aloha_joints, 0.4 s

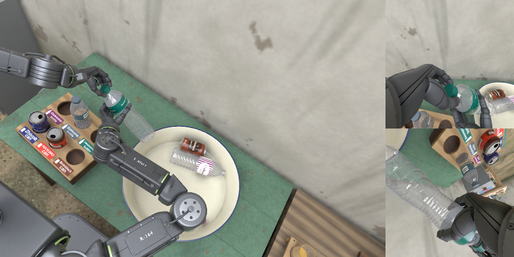R joints 91 33 -87 127 25 -61 -48, 526 25 320, 99 10 7, -4 78 -63, 51, tips 13 9 105, 17 72 106, 3 71 106, -10 71 103, -24 76 91. L joints 134 43 -107 119 83 -65 118, 503 72 391, 20 -54 -82, -91 -42 6, 31, tips 13 -18 104, 18 -61 105, 3 -62 105, -11 -62 102, -23 -63 92. Torso joints 663. Base. Camera 141 -340 1119, 50 14 -86, 54 -82 18
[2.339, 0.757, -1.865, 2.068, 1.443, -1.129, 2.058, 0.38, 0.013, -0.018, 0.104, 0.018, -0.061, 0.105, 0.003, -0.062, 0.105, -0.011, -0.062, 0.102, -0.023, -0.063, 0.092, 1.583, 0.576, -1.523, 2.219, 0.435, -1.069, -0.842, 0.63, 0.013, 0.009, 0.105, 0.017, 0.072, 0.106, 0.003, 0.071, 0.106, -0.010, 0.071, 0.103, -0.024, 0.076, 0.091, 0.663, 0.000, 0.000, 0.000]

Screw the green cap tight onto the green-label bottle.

[2.339, 0.754, -1.865, 2.068, 1.440, -1.131, 2.062, 0.29, 0.013, -0.019, 0.104, 0.018, -0.054, 0.105, 0.003, -0.058, 0.105, -0.011, -0.055, 0.102, -0.023, -0.055, 0.092, 1.583, 0.576, -1.523, 2.218, 0.435, -1.069, -0.842, 0.45, 0.011, 0.032, 0.101, 0.017, 0.062, 0.106, 0.003, 0.063, 0.104, -0.010, 0.065, 0.102, -0.023, 0.075, 0.091, 0.663, 0.000, 0.000, 0.000]
